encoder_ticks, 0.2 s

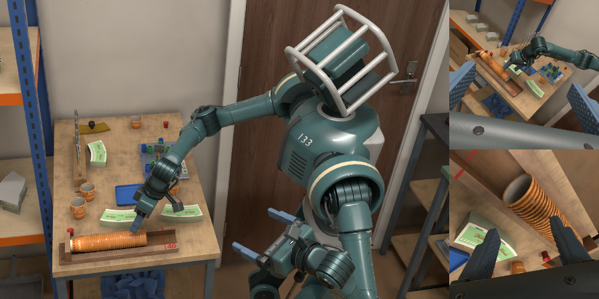R joints 65 14 -75 83 -135 87 -94, 552 -27 89, 37 -2 -93, 35 93 12, 60. L joints -8 44 65 128 -57 88 -13, 297 339 395, 60 -78 -20, -75 -63 20, 110. Torso joints 453. Base. Camera 554 1231 1287, -15 -79 -59, -99 14 7
2791,2208,1194,2991,512,3033,981,60,1954,2547,2784,3509,1403,3048,1901,110,453,0,0,2048

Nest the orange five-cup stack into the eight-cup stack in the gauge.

2778,2229,1235,2985,531,3014,1030,60,1954,2547,2784,3508,1403,3048,1901,110,453,0,0,2048
